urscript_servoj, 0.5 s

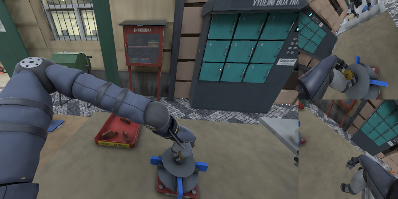R joints 127 84 -108 126 -96 72 -146, 450 -332 1011, 0 0 -100, 99 17 0, 52, tips 15 13 124, 24 80 126, 7 80 125, -10 40 66, -21 39 59. L joints 122 33 -112 126 79 -47 57, 429 12 967, 0 0 -100, -72 69 0, 16, tips 20 -26 123, 16 -70 125, 7 -45 63, -10 -43 55, -22 -42 50. Torso joints 603. Base. Camera 135 29 1341, 82 30 -48, 34 -94 0
servoj([2.2204, 1.4682, -1.8829, 2.1929, -1.6730, 1.2600, -2.5552]) # right
rq_move(118) # right
set_thumb([0.015, 0.013, 0.124]) # right
set_index([0.024, 0.080, 0.126]) # right
set_middle([0.007, 0.080, 0.125]) # right
set_ring([-0.010, 0.040, 0.066]) # right
set_little([-0.021, 0.039, 0.059]) # right
servoj([2.1351, 0.5843, -1.9634, 2.1965, 1.3747, -0.8177, 0.9883]) # left
rq_move(213) # left
set_thumb([0.020, -0.026, 0.123]) # left
set_index([0.016, -0.070, 0.125]) # left
set_middle([0.007, -0.045, 0.063]) # left
set_ring([-0.010, -0.043, 0.055]) # left
set_little([-0.022, -0.042, 0.050]) # left
set_torso([0.603])
set_base([0.000, 0.000, 0.0000])

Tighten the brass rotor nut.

servoj([2.2146, 1.4506, -1.8873, 2.1879, -1.6788, 1.2549, -2.5433]) # right
rq_move(117) # right
set_index([0.024, 0.080, 0.125]) # right
set_middle([0.006, 0.081, 0.125]) # right
set_ring([-0.010, 0.041, 0.066]) # right
set_little([-0.022, 0.039, 0.059]) # right
servoj([2.1131, 0.6278, -1.9774, 2.1495, 1.4997, -0.7341, 0.6942]) # left
rq_move(255) # left
set_thumb([0.020, -0.062, 0.109]) # left
set_index([0.021, -0.030, 0.107]) # left
set_ring([-0.010, -0.044, 0.055]) # left
set_torso([0.604])
set_base([0.000, 0.000, -0.0005])
